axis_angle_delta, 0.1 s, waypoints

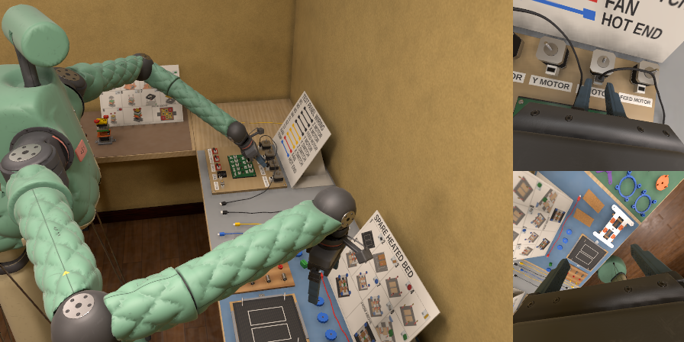R 729 -595 433, 0 0 -100, -65 -76 0, 110. L 816 468 53, 58 0 -81, -1 -100 0, 25. Base. Camera 423 -1307 1246, 17 81 -56, 98 -19 2

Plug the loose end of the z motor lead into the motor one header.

right position: -0.1 0.0 0.0
left position: -2.5 -1.4 8.4; rotation: -0.03 1.00 0.08 6.8
base: 0.0 0.0 -0.1
